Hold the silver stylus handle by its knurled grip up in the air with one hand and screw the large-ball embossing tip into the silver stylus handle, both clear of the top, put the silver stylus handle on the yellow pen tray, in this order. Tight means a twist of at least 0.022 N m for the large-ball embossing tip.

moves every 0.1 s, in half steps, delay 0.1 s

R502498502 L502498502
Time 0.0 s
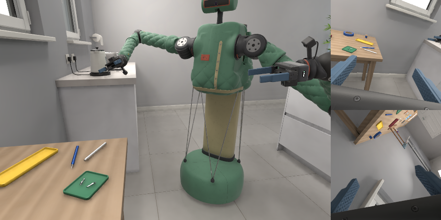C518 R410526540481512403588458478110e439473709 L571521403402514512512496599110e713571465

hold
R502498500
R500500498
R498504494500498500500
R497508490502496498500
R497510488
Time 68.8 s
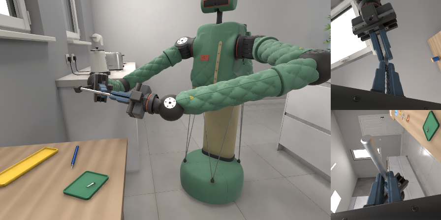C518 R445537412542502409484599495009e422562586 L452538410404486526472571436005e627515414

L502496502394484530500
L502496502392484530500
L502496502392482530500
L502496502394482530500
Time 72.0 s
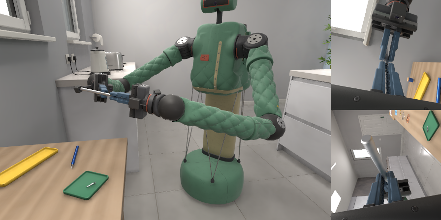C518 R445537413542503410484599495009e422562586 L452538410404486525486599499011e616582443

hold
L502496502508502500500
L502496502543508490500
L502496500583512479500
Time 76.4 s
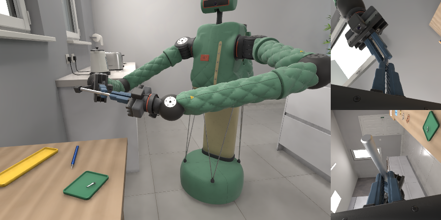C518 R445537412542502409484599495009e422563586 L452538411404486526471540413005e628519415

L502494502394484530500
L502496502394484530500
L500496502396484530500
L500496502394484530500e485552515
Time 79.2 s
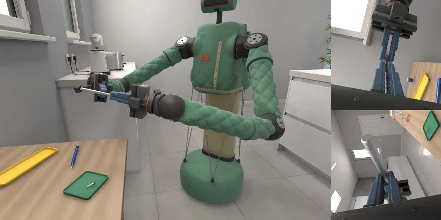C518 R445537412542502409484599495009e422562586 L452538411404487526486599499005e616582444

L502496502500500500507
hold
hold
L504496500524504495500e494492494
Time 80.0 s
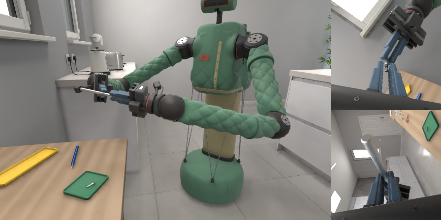C518 R445537412542503409484599495009e422562586 L452538411404487526500589546012e618578440

L504496500609514472500
L504496502607516472500
L502496502606516470500
L502496500606516470500
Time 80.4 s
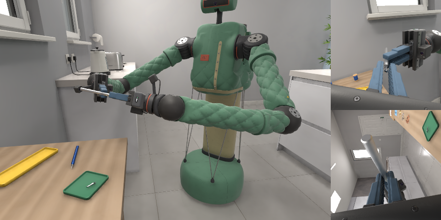C518 R445537412542503409484599495009e422562586 L452538411404486526521528594012e623569433

L502496500607514472500
L502498502607514472500
L502496502607514472500e501450476
L502496502605514472500
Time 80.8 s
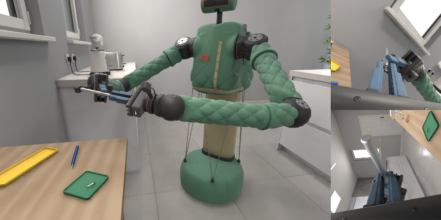C518 R445537412542503409484599495009e422562586 L452538411404486525529451582012e626559428

L504496502606516470500
L502498504606516470500
L502496500608514470500
L502496500605514472500
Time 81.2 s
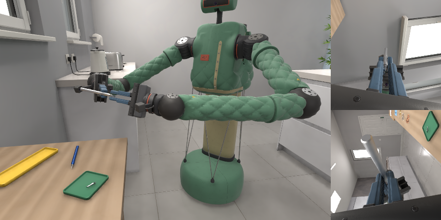C518 R445537412542503409484599495009e422562586 L452538411404487525518404520012e629548423

L502496502607516472500
L500496502607516472500
L500496502605514472500
L502496502606514470500
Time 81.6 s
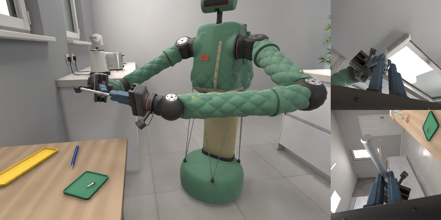C518 R445537412542503409484599495009e422562586 L451538411404487526497416445012e629539419

L502498502606516470500e481442485
L502496502605516472500
L502496502605514472500
L502496502605514472500
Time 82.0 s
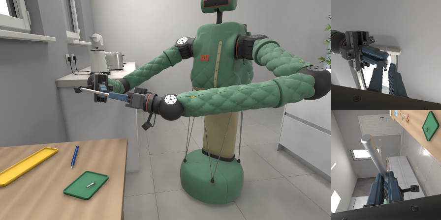C518 R445537412542503409484599495009e422562586 L452538411404487526477481405012e629528416

L502496502608516470500
L500496502606516470500
L500496502607516472500e472444496
L500498502583512477500
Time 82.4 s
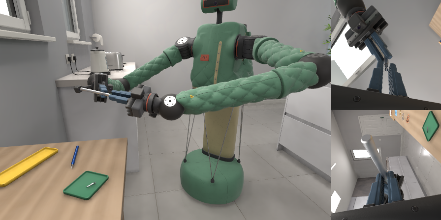C518 R445537412542503409484599495009e422562586 L452538410404487526471558424012e627517414

L502496502541506488500
hold
hold
hold
hold
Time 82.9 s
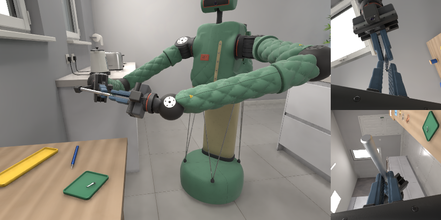C518 R445537412542503409484599495009e422562586 L452538411404487526474579444012e626511414

hold
L502498502
hold
L500498502
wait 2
L502496502502500500488
hold
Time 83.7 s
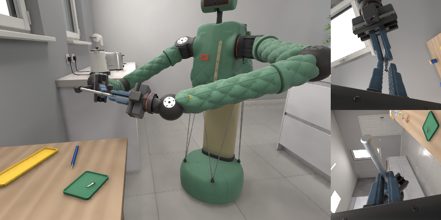C518 R445537412542503409484599495009e422562586 L451538411404487526474579444012e626511414

hold
L502498502
hold
hold
L502496502492498502500
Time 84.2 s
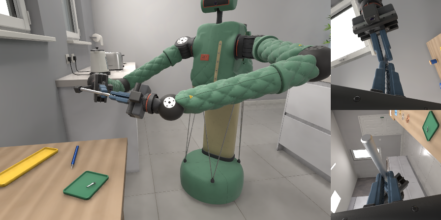C518 R445537412542503409484599495009e422562586 L451538411404487526474579445005e626511414

L502496502457494512500
L502496502417488523500
L502498502396486530500
L502498502392486530500e492554508
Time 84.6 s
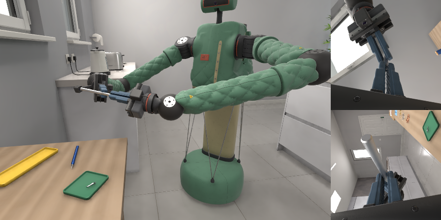C518 R445537412542503409484599495009e422562586 L451538411404487526471557423005e627515414

L502498502394486530500
L502496502392484530500
L502496502394486530500
L502496502394486530500
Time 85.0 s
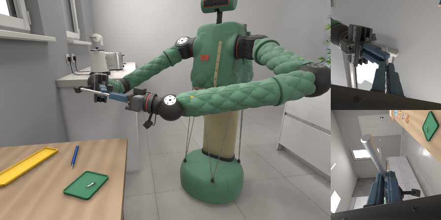C518 R445537412542503409484599495009e422562586 L451538411405487527476480405005e628526416

L502498502394486530500e485550513
L502498502394484532500
L502496500394486532500
L502496500394486530500
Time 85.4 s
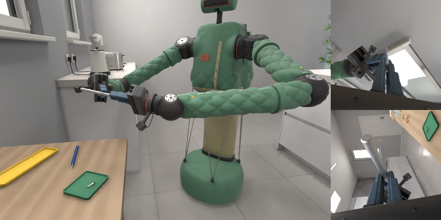C518 R445537412542503409484599495009e422562586 L451538411405487527496415447005e629536418

L502496500394486530500
L502496502396484530500
L502496502392484530500e481548519
L502496500392486530500
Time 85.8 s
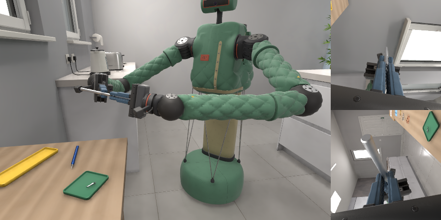C518 R445537412542502409484599495009e422562586 L451538411405488527518404521005e628546422

L502496500392486530500
L502496500394486532500
L502496500394486532500
L502496500394486530500
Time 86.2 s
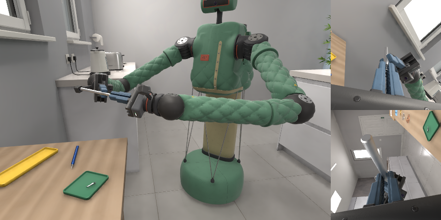C518 R445537412542502409484599495009e422562586 L451538411404488527529453583005e627556426

L502496502396486530500e474550530
L502494502396486530500
L502494502394486530500
L502496502394486530500
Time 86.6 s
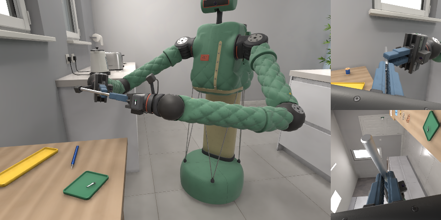C518 R445537412542502409484599495009e422563586 L451538411404488526522531592005e624566432

L504496502394486530500
L502496502392486530500e464548538
L502496502392486530500
L502496502401488528500
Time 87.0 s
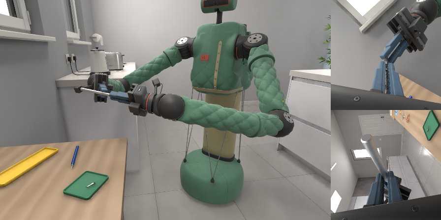C518 R445537412542502410484599495009e422563586 L451538411404488526500590544005e619576438

L504496502437492518500
L504496502476496507500
hold
hold
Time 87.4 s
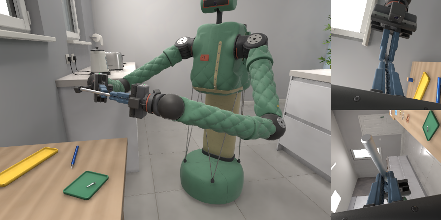C518 R445537412543502410484599495009e422563586 L451538411404487526486599497005e616581443

L504496502500502500510
L504496502500502500507
L504496502502500500500
hold
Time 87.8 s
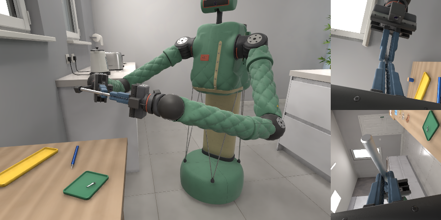C518 R445537412542503409484599495009e422562586 L451538411404487526486599497013e616582443

L502496502508502498500
L502496500543506490500e497482486
L502496500583510477500
L504496498603514472500
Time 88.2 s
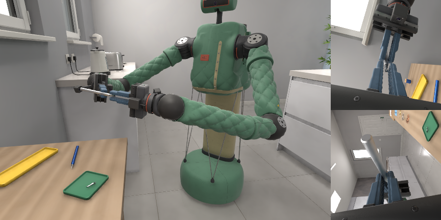C518 R445537412542503409484599495009e422562586 L451538411404487526489599510012e617580442

L504496502609514472500
L502496502609514472500
L502496502609514472500
L502494500609514472500
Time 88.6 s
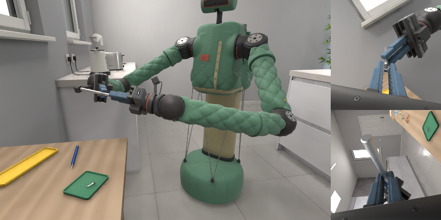C518 R445537412542503409484599495009e422562586 L451538411404487526511565575012e622572436

L502496502607516472500e506454472
L504496500609516472500
L504496500606514470500
L502496500608514470500
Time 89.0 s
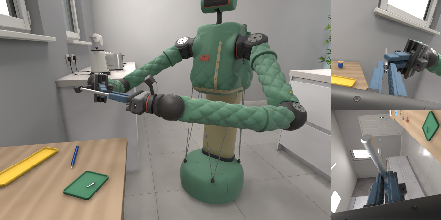C518 R445537412542503409484599495009e422562586 L451538411404486526527491596012e625562429

L502496502609514472500
L502498502609514472500
L502496502607516472500
L502496502607516472500
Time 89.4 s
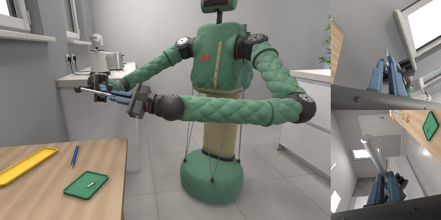C518 R445537412542503409484599495009e422562586 L451538411404487525525421556012e628552424

L502498502606514470500
L502496502604514470500e491444480
L502494502606516470500
L502496500607514472500
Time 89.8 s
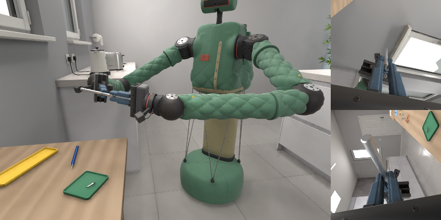C518 R445537412542503409484599495009e422562586 L451538411404487525508402482012e629542420

L502496502607514472500
L502498502608514470500
L502496502607516472500
L502496502607516472500
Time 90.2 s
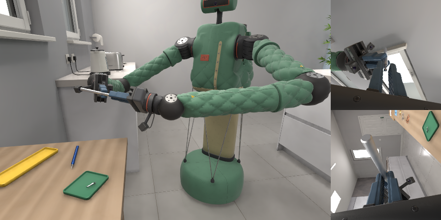C518 R445537412542503409484599495009e422562586 L452538411404488525486444419012e629532417

L502498502607514472500e475442489
L502496502604514470500
L500496502606514470500
L500496502607514472500
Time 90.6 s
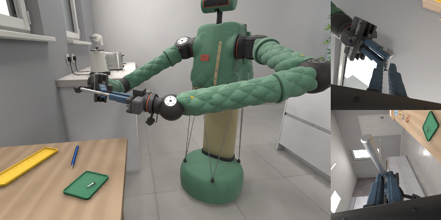C518 R445537412542503409484599495009e422562586 L452538410404488526472521406012e628519415

L502498502599514474500
L502496502561510483500
L502496502522504493500
L502498502504500500500
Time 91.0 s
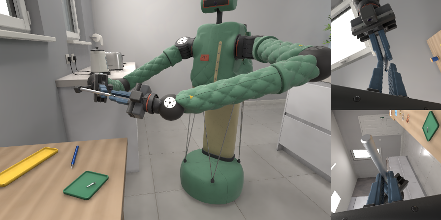C518 R445537412542503409484599495009e422562586 L452538410404488526474578442012e626510414

hold
hold
L502496502498500500488
hold
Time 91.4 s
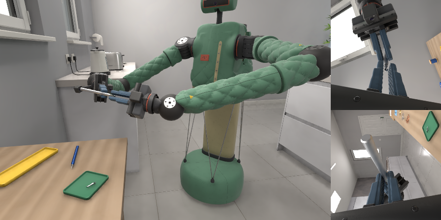C518 R445537412542503409484599495009e422562586 L452538410404487526474579444012e626511414

L502496502500500500500
hold
L502498502494500502500
L500498502457494512500
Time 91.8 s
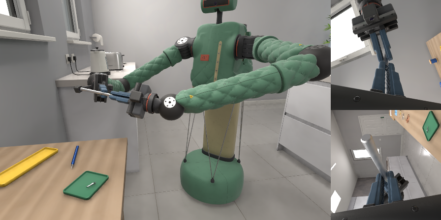C518 R445537412542503409484599495009e422562586 L452538410404487526474579444005e626510414

L500496502417488523500
L502496502395486528500
L502496502393486528500
L502498502391484528500
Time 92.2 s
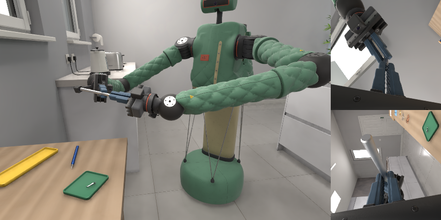C518 R445537412542503409484599495009e422562586 L452538411404487526471539413005e627517414

L502498502394484530500e493554510
L502498502392484530500
L500496502393486528500
L500496500393486528500
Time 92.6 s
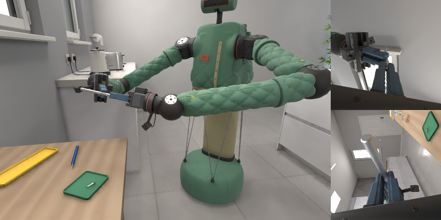C518 R445537412542503409484599496009e422562586 L452538411404487526481460410005e629528416

L500496500394484530500
L502498500394484530500
L502496500395484528500
L502496500392484530500
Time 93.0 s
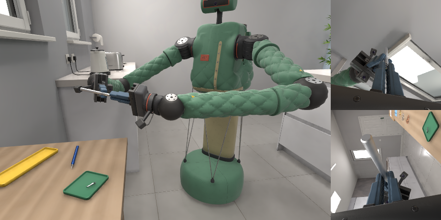C518 R445537412542503409484599495009e422562586 L452538411404487526503407464005e629539419

L502496500394486530500
L500496500395486528500
L500494500393484528500e477550523
L502496500394484530500
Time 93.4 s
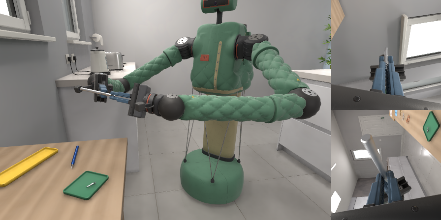C518 R445537412542502409484599495009e422562586 L452538411404487526523411540005e628549423

L502496500392486530500
L502496500394486530500e473554528
L500494500396486530500
L502494500392484530500
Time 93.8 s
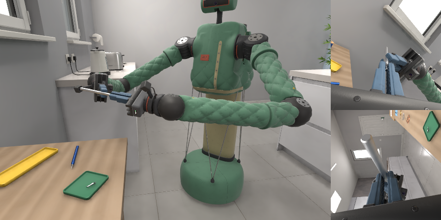C518 R445537412542502409484599495009e422562586 L452538411404487526529471591005e626559428

L502494502394484530500
L502494502394486530500
L502496502395486528500e464548534
L502496502392486530500
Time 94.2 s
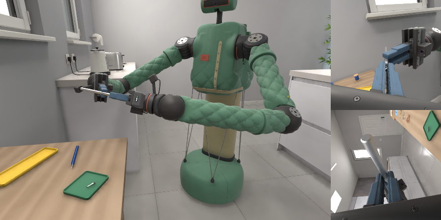C518 R445536412542502409484599495009e422563586 L452538411404487526516549585005e623570434

L502496502394486530500
L502496502394486530500e462540534
L502494502399486528500
L502494502437492518500
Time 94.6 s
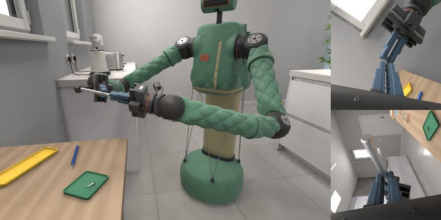C518 R445537413542502409484599495009e422563586 L451538411404487526494597525005e618579441

L502496502474496507500
hold
hold
hold
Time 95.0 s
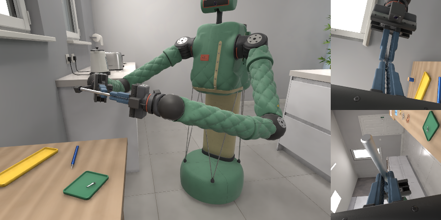C518 R445537412542502409484599495009e422562586 L451538411404487526486599497005e616581443

hold
hold
L504494500
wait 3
L504496502500500500510
L504496502500500500507
hold
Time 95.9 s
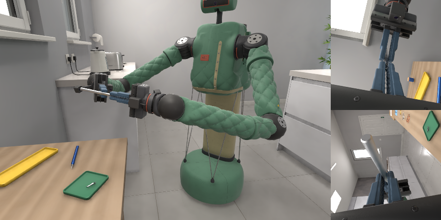C518 R445537412542502409484599495009e422563586 L451538411404487526486599497005e616581443

hold
L502496500524504495500
L502496500565510482500
L502496500597512475500
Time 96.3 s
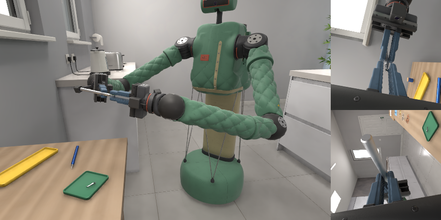C518 R445537412542503409484599495009e422562586 L452538411404487526487599503012e616580442

L504496502605514472500
L504496502608514470500
L502496500606514470500e508456469
L502496500609514472500
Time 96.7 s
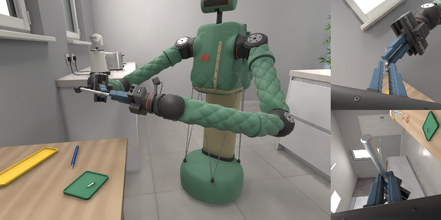C518 R445537412542503409484599495009e422562586 L452538411404487526509572568012e621573436

L502496502609514472500
L502496502605516472500e505456474
L502496502607516472500
L504496500606514470500
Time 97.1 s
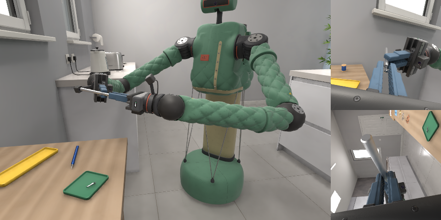C518 R445537412542503409484599495009e422562586 L451538411404487526526500596012e625563430

L502496502608514470500
L502494502607514472500
L502498502605514472500
L502496502604516470500
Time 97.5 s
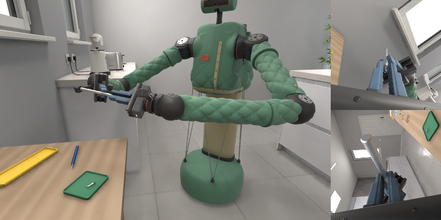C518 R445537412542503409484599495009e422562586 L451538411404487526527427563012e628554425

L502496500606516470500
L502496500607514472500e491450482
L502498502605514472500
L502496502606514470500
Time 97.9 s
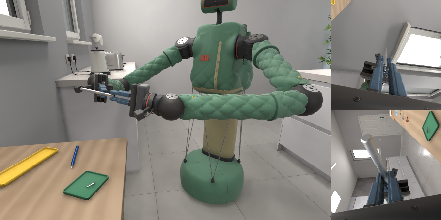C518 R445537412542503409484599495009e422562586 L452538410404487526511401491012e629543421

L502498502608516470500
L502496502606514470500
L500496502608514470500
L500496502608516470500
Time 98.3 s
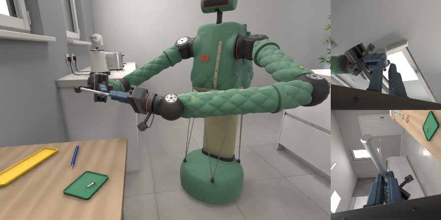C518 R445537412542503409484599495009e422562586 L452538411404487526488436424012e629533417

L500498502607516472500
L502496502607514472500
L502498502605514472500
L502496502605516472500
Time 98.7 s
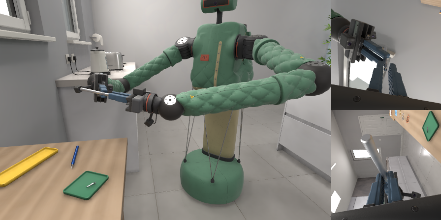C518 R445537412542503409484599495009e422562586 L451538410404487526473512405012e628523415

L500496502608516470500e468438494
L500496502585512475500
L502496502543506488500
hold
